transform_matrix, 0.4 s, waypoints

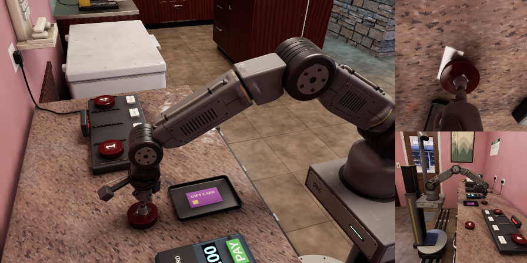R 674 -67 22, 12 -2 -99, 55 -83 8, 0. Base. Camera 708 478 618, -25 -79 -56, -95 30 1
matrix: 0.825 0.553 0.119 0.674 0.558 -0.830 -0.016 -0.067 0.090 0.080 -0.993 0.022; gripper: 0.000
base: 0.000 0.000 0.000

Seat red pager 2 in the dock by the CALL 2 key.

matrix: 0.692 0.475 0.543 0.690 0.591 -0.805 -0.049 -0.055 0.413 0.355 -0.839 0.110
